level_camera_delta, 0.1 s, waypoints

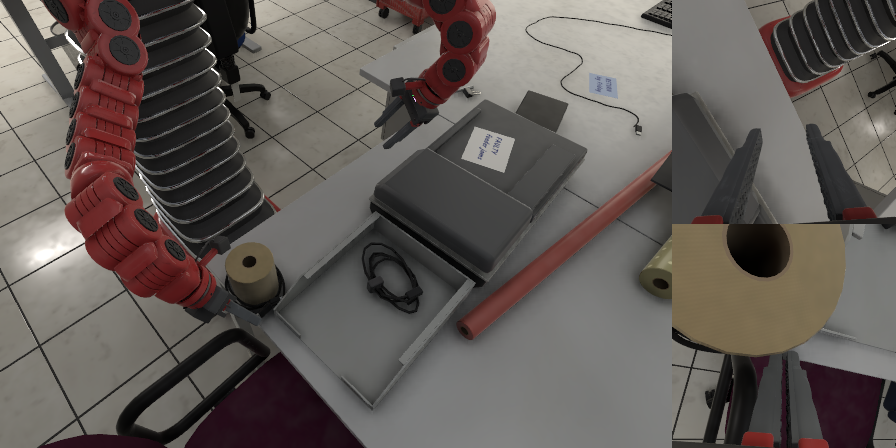R -143 707 307, 47 88 4, 74 -37 -56, 4. L 119 563 676, -44 87 22, -34 -40 85, 44. Camera 730, 2 80 60, 100 -2 0

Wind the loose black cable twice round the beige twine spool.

R502500502500500500496 L500500500500500500501
